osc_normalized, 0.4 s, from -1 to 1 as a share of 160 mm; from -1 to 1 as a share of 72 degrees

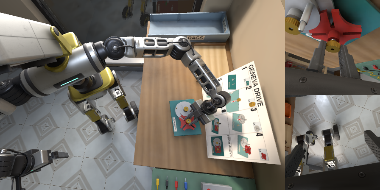R 344 -211 235, 0 0 -100, 0 -100 0, 110. L 426 423 75, 2 -53 -85, 100 2 1, 25. Base. Camera 497 197 824, -39 8 -92, 42 90 -10

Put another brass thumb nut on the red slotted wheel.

[0.000, 0.000, 0.000, 0.000, 0.000, 0.000, -1.00, -0.002, 0.000, -0.001, 0.003, 0.001, 0.000, 0.37, 0.000, 0.000, 0.000]
